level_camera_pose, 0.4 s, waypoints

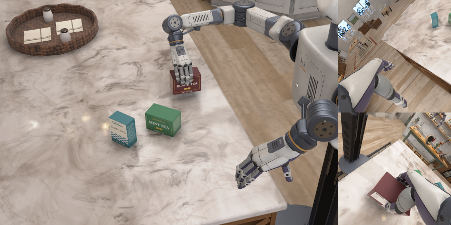R 24 1064 1560, 0 100 0, 31 0 -95, 62, tips 16 8 125, 20 86 125, 3 85 125, -12 84 121, -28 82 109. L 200 821 756, 0 100 0, 100 0 -6, 96, tips 15 12 123, 21 -106 124, 4 -106 125, -13 -107 122, -28 -104 102. Camera 2072, -3 63 78, 100 4 0
R506766640500600500531500405062t500500500i500500500m500500500r500500500l500500500 L550705439500600500600500494096t500500500i500500500m500500500r500500500l500500500

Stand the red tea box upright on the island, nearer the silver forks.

R506761640500600500531500405048t501536494i500479498m500488498r500496500l500498500
